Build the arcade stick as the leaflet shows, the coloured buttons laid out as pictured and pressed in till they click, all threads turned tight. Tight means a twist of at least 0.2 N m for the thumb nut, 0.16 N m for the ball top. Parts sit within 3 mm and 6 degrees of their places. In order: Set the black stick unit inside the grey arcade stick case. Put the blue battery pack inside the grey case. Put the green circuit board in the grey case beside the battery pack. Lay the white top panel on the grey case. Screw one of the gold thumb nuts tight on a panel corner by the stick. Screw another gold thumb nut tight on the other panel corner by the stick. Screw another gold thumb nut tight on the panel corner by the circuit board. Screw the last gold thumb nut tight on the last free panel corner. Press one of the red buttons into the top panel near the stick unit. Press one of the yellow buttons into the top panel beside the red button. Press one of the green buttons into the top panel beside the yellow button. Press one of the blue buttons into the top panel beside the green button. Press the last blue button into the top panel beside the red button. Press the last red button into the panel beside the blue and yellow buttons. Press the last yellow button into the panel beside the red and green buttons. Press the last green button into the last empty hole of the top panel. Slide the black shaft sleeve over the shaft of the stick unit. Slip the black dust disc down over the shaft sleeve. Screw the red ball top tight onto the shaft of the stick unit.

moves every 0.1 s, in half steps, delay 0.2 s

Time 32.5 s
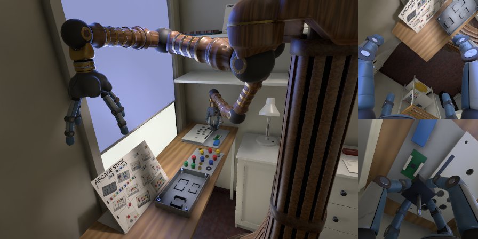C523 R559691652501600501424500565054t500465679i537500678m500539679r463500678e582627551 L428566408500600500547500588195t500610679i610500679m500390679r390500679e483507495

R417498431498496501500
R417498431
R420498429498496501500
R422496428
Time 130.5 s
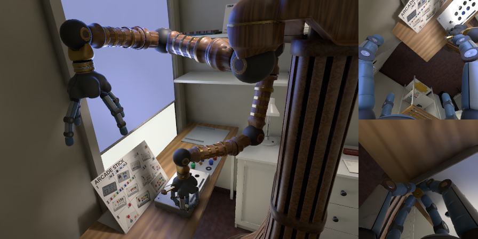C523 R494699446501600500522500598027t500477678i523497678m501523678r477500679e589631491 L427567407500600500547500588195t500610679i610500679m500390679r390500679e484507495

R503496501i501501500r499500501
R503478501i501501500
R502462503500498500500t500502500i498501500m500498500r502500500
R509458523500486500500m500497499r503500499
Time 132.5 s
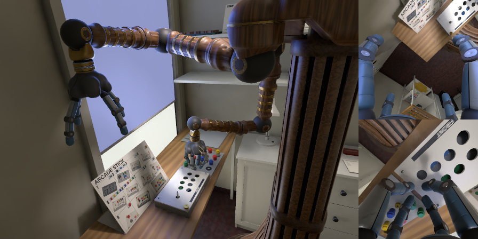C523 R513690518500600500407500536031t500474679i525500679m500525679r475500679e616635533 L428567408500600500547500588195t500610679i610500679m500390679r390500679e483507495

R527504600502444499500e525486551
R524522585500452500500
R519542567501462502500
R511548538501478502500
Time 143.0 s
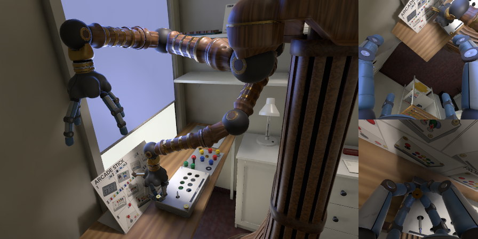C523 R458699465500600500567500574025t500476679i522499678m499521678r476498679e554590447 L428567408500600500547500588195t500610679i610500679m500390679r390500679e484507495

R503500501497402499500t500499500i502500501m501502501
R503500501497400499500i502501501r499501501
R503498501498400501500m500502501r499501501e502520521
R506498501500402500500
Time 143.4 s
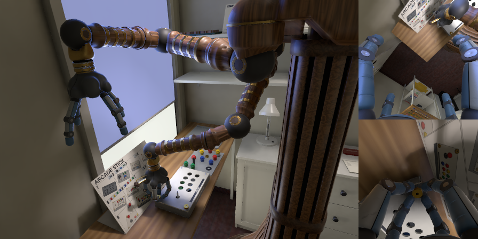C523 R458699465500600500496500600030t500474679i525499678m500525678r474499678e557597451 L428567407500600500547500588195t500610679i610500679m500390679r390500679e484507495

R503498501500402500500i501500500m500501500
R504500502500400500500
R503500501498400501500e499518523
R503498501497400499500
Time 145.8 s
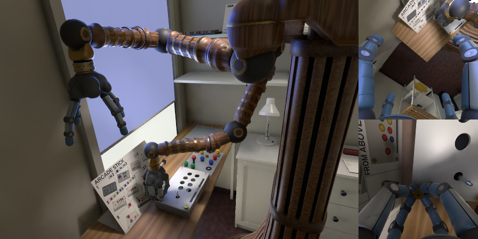C523 R458699465500600500541500409020t500482680i518500680m500522680r479500680e561616476 L428567407500600500547500588195t500610679i610500679m500390679r390500679e484507495

R504500502500572500500m499486493r514500493
R504500502501592502500i488502494m498486493e493484476
R504498502501600502500m497486493
R502498503500602500500r513499493
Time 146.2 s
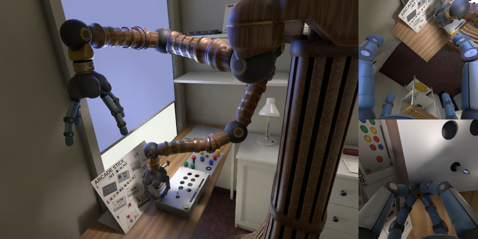C523 R458699465500600500510500401018t500482678i519499679m501520679r481500679e562615473 L428567407500600500547500588195t500610679i610500679m500390679r390500679e484507495

R502498503500602500500e486478473
R501498502502602499500
R501500502502602499500
R502500503502602499500m491485493e488478475
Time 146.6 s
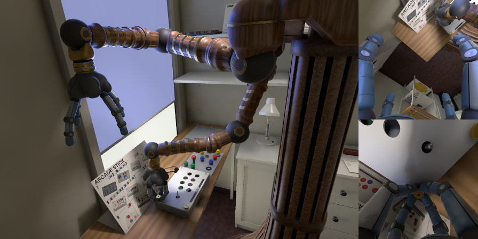C523 R458699465500600499438499421019t500482678i519499679m502520680r481500679e562612467 L428567407500600500547500588195t500610679i610500679m500390679r390500679e484507495

R501498504502602499500i489503494m486486493
R501498504502602499500
R501498504503602501500e488474475
R503498505503602501500
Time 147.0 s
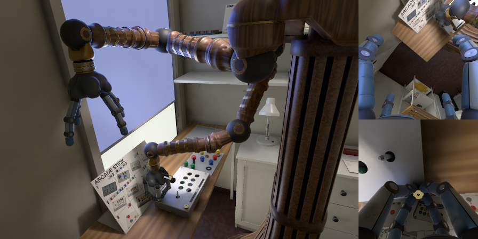C523 R458699465500600499401500487017t500482679i519499679m504519679r481499679e560608462 L428567407500600500547500588195t500610679i610500679m500390679r390500679e484507495

R503498505500602500500i488502494m495488494r513501494
R502498506500602500500e481472479
R503498505502602499500
R503498505502602499500
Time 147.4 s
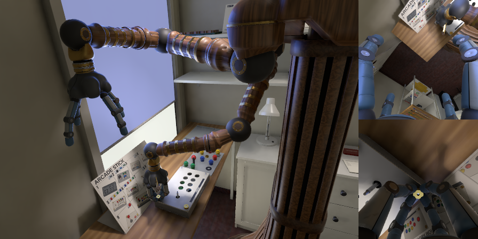C523 R458699465500600500420500561018t500481679i519500679m500519679r481498679e559603456 L428567407500600500547500588195t500610679i610500679m500390679r390500679e484507495

R503498505500602500500
R503498505501602502500e480470482
R503498505503602501500
R503498505500602500500
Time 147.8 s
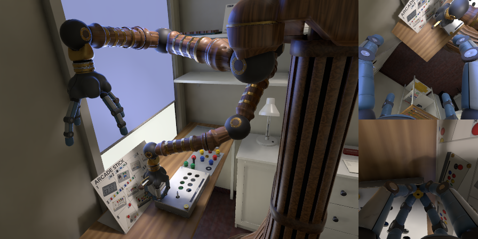C523 R458699465500600499486501599018t500481679i519499679m500519679r481498679e557598452 L427567407500600500547500588195t500610679i610500679m500390679r390500679e484507495

R503498505500600500500
R503498505500596500500t500508496i490502494m497491495r511500495
R503498505501582502500t500503498i496501498m499496498r505500498
R502498503503562501500t500499500i501500500m500501500r500501500e485482496
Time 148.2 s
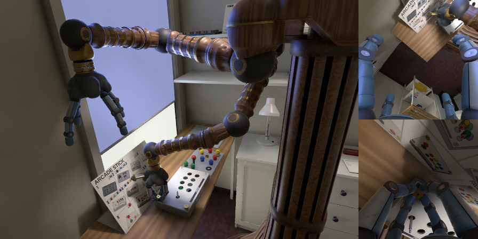C523 R458699465500600499559500581018t500481679i518499679m499519679r481498679e554592448 L428567407500600500547500588195t500610679i610500679m500390679r390500679e484507495

R502500503503520501500t500499500m500501500r499500500
R502500503501472502500t500499500i502500500m500502500r498500500
R502500503500436500500t500498500i503500500m500502500r498500500
R502500503500412500500t500496500i505500500m500505500r495502500
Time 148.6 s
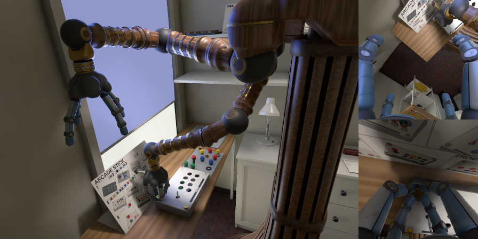C523 R458699465500600500587500549021t500479679i520499679m499520680r479498680e553589446 L428567407500600500547500588195t500610679i610500679m500390679r390500679e484507495

R504500502500400500500t500494499i506501500m500506499r493503499e504520517
R504500502500398500500r493504499
R503498501498398501500t500498500m501503500
R503498501498398501500r499500500
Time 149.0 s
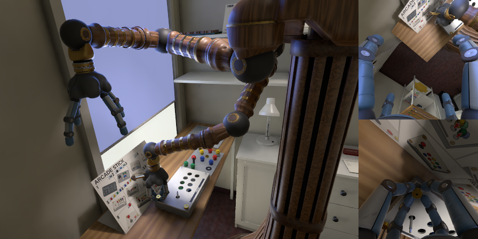C523 R458699465501600500545500589029t500475679i524499679m499524679r476498679e555593448 L428567408500600500547500588195t500610679i610500679m500390679r390500679e484507495

R503498501500398500500r501499500e503520522
R503498501500398500500r502499500
R503498501498398501500
R503500501498398501500
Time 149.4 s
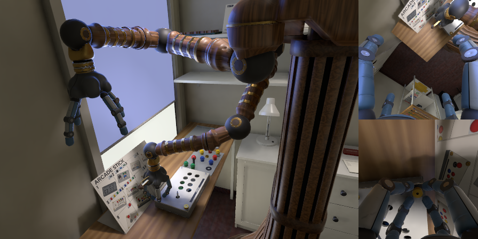C523 R458699465500600501469500595034t500473679i527500679m500527679r472500679e557599452 L428567408500600500547500588195t500610679i610500679m500390679r390500679e484507495

R503500501500400500500e498516526
R503498501500400500500
R503498501499398498500
R504500502499398498500e496518527
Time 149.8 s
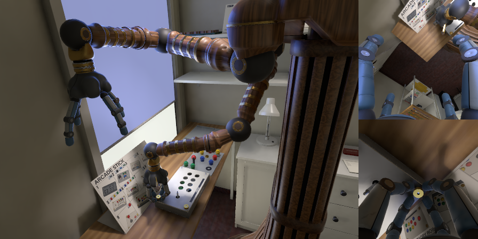C523 R458699465500600501411500546034t500473679i527500679m500527679r473500679e560604457 L428567408500600500547500588195t500610679i610500679m500390679r390500679e484507495

R504500502498400501500
R503498501498400501500
R503498501500398500500e494512526
R504500502500398500500
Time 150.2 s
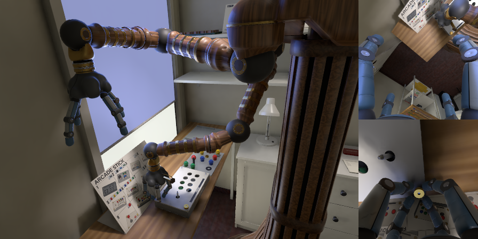C523 R458699465500600500404500470035t500473679i526500679m500528679r473500678e561609463 L428567407500600500547500588195t500610679i610500679m500390679r390500679e484507495

R503498501500400500500
R503498501500400500500e492510524
R503498501497398499500
R503498501497398499500t500501500i499500500m500498500
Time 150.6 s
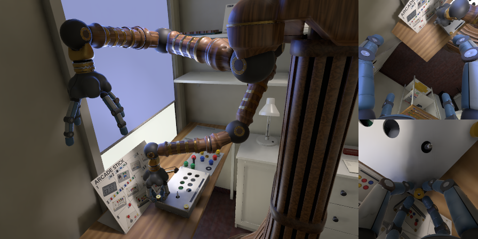C523 R458699465500600501453501412034t500473679i526500679m500527679r473500678e562613469 L428567407500600500547500588195t500610679i610500679m500390679r390500679e484507495

R502500503500414500500t500505500i495500500m500494500r504500500e492506520
R504498502500434500500
R504498502498460501500t500505500i495500500m500495500r504500500
R503500501498484501500t500505500i495500500m500494500r505500500
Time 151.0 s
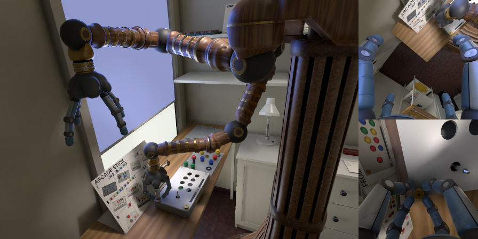C523 R458699465500600500524500403031t500475679i525500679m500525679r474500679e561615474 L428567408500600500547500588195t500610679i610500679m500390679r390500679e484507495

Rt500505500i495500500m500499500
Rt500505500i494500500r505500500
R502500503t500502499i497500499m500496498r502500499
R503500501500514500500t500504497i494500496m500490495r506500496
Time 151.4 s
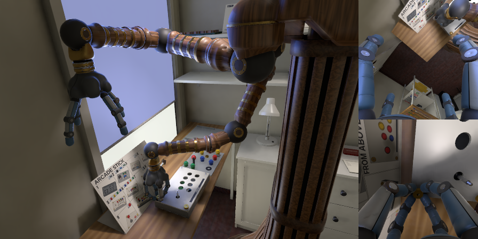C523 R458699465500600500542500409021t500480680i520500679m500521680r478500679e562616475 L428567407500600500547500588195t500610679i610500679m500390679r390500679e484507495

R502500499500530500500t500507495i490499493m500485492r511500493
R502500499501556502500t500508495i488500493m500485492r512500493e493486483
R503498501501582502500r511500495
R503498501500598500500m498487494r510499495
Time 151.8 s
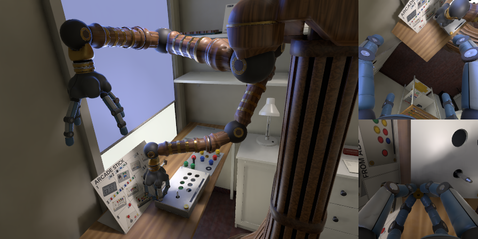C523 R458699465500600500532500405019t500482679i519500679m501520679r480500678e561616475 L428567408500600500547500588195t500610679i610500679m500390679r390500679e484507495

R501498502500602500500e491482472
R501498502500600500500
R501498502500602500500
R501498502500604500500e488476472
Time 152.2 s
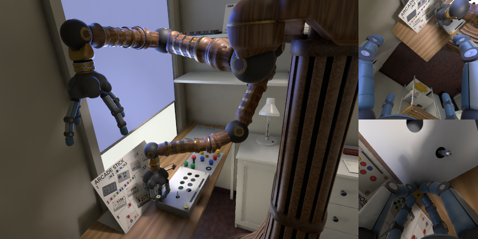C523 R458700465500600500464500407018t500482678i518500679m501520679r480500678e561613470 L428567407500600500547500588195t500610679i610500679m500390679r390500679e484507495

R501498502503606501500
R501498502503606501500
R502498503500604500500e488476475
R502498503500602500500
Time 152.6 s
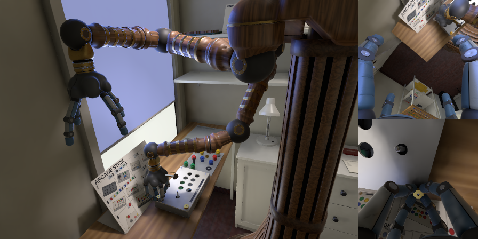C523 R458700465500600500409500459018t500481679i519499679m501519679r480499678e561609463 L428567407500600500547500588195t500610679i610500679m500390679r390500679e484507495

R502498503500602500500
R502498503501602502500
R502498503503600501500e484472477
R502498503502600499500
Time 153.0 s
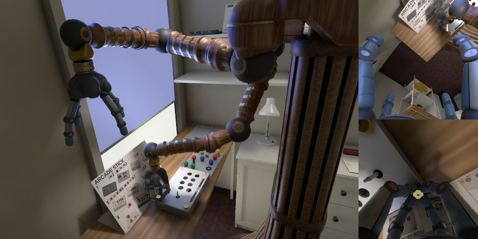C523 R458700465500600499407500536018t500481679i519499679m501519679r480499678e560605458 L428567407500600500547500588195t500610679i610500679m500390679r390500679e484507495

R502498503500600500500i488502493m498488494
R502498503500600500500e483474482
R504498502500598500500
R504498502502598499500
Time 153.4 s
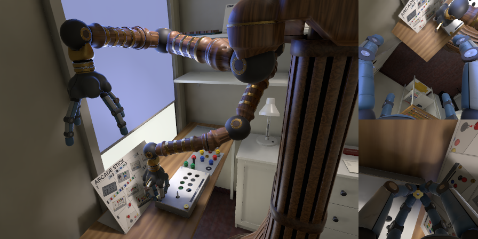C523 R458700465500600500458501591018t500481679i518499679m501519679r480499678e558600453 L428567407500600500547500588195t500610679i610500679m500390679r390500679e484507495

R504498502503600501500e482472488
R504498502501600502500
R504496502500600500500
R504496502500598500500t500507497i491502496m499491496r509501496
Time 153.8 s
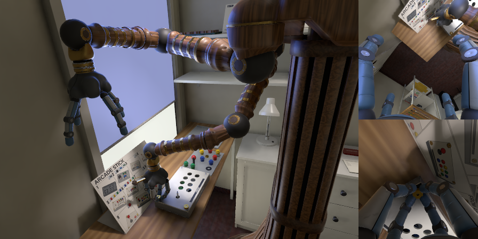C523 R458700465500600500532500595018t500481679i518499678m500518678r480499678e555594449 L427567407500600500547500588195t500610679i610500679m500390679r390500679e484507495

R503496501500576500500t500503499i497501499m500497499r503501499
R504498502500548500500t500500499i500500499m499500500r499500500e485484496
R502498503500506500500t500500499i500500499m499501499r498499500
R502498503501464502500t500501498i501501499m499501499r498499500
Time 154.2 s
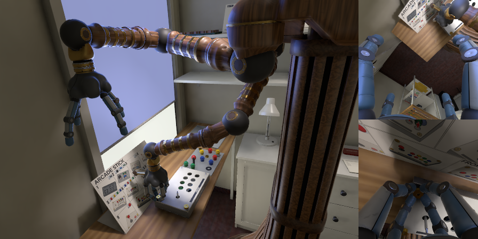C523 R458699465500600499585500553021t500479680i519499679m501519679r480500678e553590446 L428567407500600500547500588195t500610679i610500679m500390679r390500679e484507495

R503498501501432502500t500500499i502500500m500502500r498499500
R504498499500412500500t500496499i506500500m500505500r495500499
R503498501500402500500m500506500r495501500e499518520
R503498501500400500500t500497500i505501500r497501500
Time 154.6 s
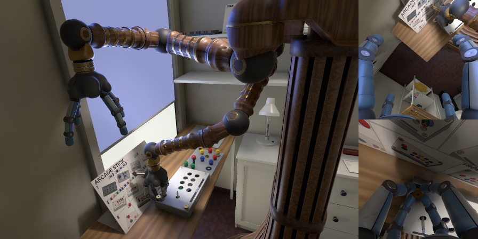C523 R458699465500600500573500569023t500478679i520500678m500521678r477499679e554591447 L427567408500600500547500588195t500610679i610500679m500390679r390500679e484507495

R503498501500400500500r499501501
R503500501500400500500i502500501
R503500501500398500500e500520522
R504498502498398501500
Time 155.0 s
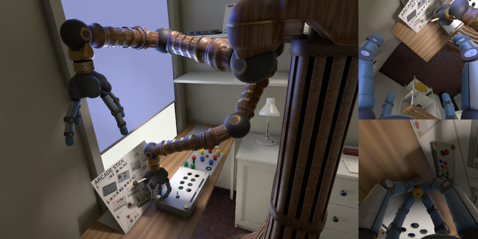C523 R458699465500600500505500600033t500474679i526500678m500526678r473499678e556596450 L428567407500600500547500588195t500610679i610500679m500390679r390500679e484507495

R504498502497400499500
R503500501500400500500
R503500501500398500500e498518526
R503500501500398500500
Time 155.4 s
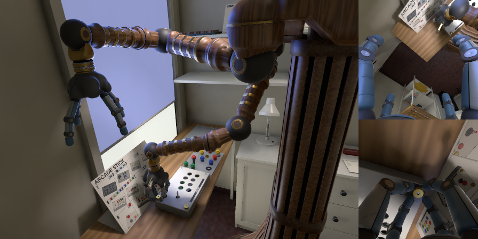C523 R458699465500600500434500575033t500474679i527500679m500527678r473500679e559601455 L428567407500600500547500588195t500610679i610500679m500390679r390500679e484507495

R503498501499400498500
R503498501499400498500e496516527
R502498503498398501500
R501498502498398501500
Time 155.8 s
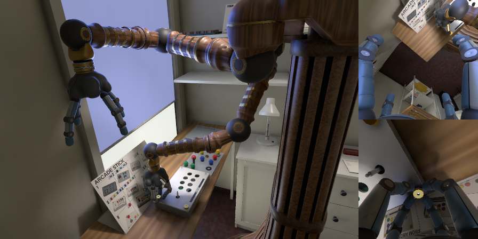C523 R458699465500600501400500507033t500474679i527500679m500527678r473500679e560606460 L428567407500600500547500588195t500610679i610500679m500390679r390500679e484507495

R504500502500400500500e495512525
R504500502500400500500
R503498501498398501500
R503498501499398498500e492510524
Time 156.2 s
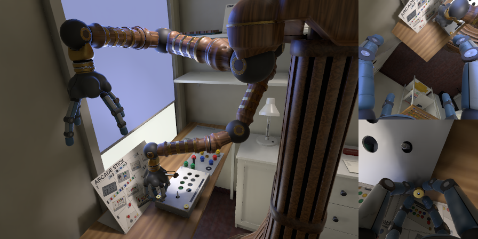C523 R458699465500600501424500435033t500474679i527500679m500527678r473500679e561611466 L428567408500600500547500588195t500610679i610500679m500390679r390500679e484507495

R503498501500400500500
R503498501498400501500t500501500i498500500m500499500r502500500
R504500502500414500500t500505500i495500500m500496500r505500500e492504520
R504498502500436500500r505500500
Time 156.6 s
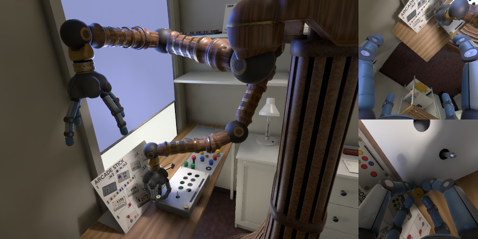C523 R458699465500600501491500400033t500474679i527500679m500527679r473500679e561614471 L428567407500600500547500588195t500610679i610500679m500390679r390500679e484507495

R503498501498464501500t500505500i495500500m500496500r505500500
R503500501498486501500t500505500i494500500m500495500r506500500
R503498501t500505500i495500500r506500500
Rt500501500i499500500m500499500r502501500
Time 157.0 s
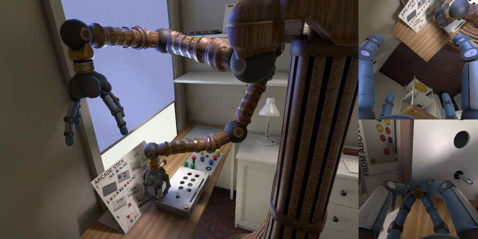C523 R458699465500600500540500408025t500479679i522500679m500523679r478500679e562616475 L428567408500600500547500588195t500610679i610500679m500390679r390500679e484507495

R503500501500504500500t500503497i494500496m500495497r506501496
R503500501500520500500t500506496i490500494m500491495r510500494
R503500501500542500500t500508495i487500492m499488493r513500492
R503498501500570500500i488501493m499489494r512500493e492486481
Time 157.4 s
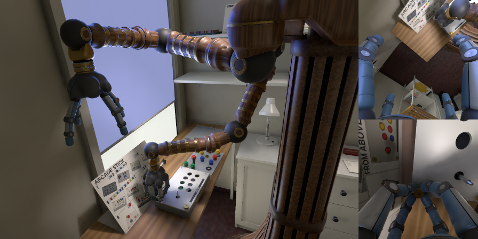C523 R458699465500600500541500409021t500481679i520500680m500522679r480500680e562616475 L428567407500600500547500588195t500610679i610500679m500390679r390500679e484507495

R503498501500590500500i488501494
R503498501500600500500t500506497
R503496501500602500500r511500494e491480472
R503496501500602500500
